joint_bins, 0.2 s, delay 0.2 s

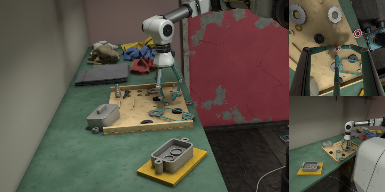R joints 96 62 -104 103 -91 79 96, 490 -278 39, -1 0 -100, -57 82 1, 37, tips 0 -25 200, 22 12 200, -22 12 200. Torso joints 314. Base. Camera 443 1108 608, 9 -93 -37, -99 -7 -8

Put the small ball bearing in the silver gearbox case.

129 128 126 128 128 127 128 55 128 128 128 128 128 128 128 128 128 129 128 128 128
